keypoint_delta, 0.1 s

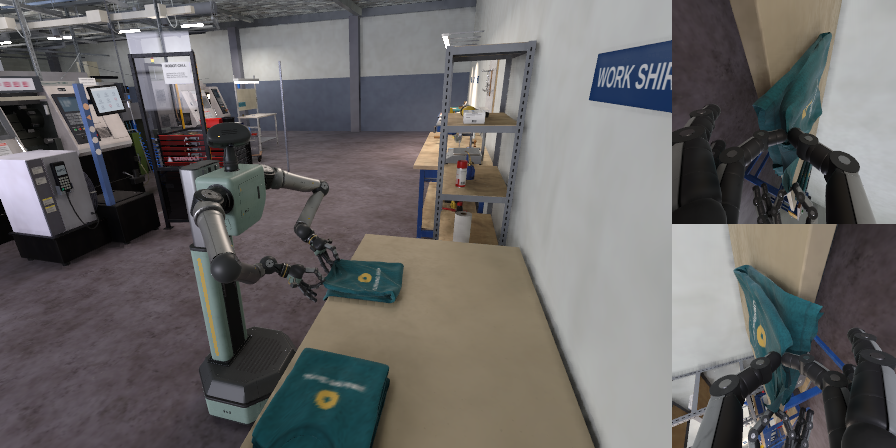R -93 785 1330, 91 42 6, -41 91 -4, 0, tips 0 -12 144, 23 78 145, 0 4 142, -23 78 145. L -27 786 1531, 69 42 -59, 33 -91 -26, 0, tips 0 13 143, 23 -78 145, 0 -4 141, -23 -78 145. Base. Camera 822, -1 36 93, 100 3 0

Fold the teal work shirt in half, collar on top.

R495501501499500501499500501t500527484i500500500m500467477r500500500 L496501502500499500501499500t500473484i500500500m500531478 B500500500
